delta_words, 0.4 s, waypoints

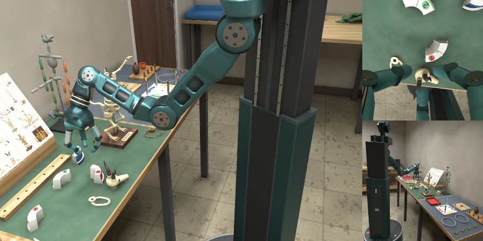R -349 652 971, 1 100 0, 66 -1 75, 35, tips 0 -26 152, 22 13 152, -22 13 152. Base. Camera 1592, -2 50 87, 100 4 0

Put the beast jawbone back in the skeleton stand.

R right 16 down 105 near 88 ccw 3t500500500i500500500m500500500 B500500500
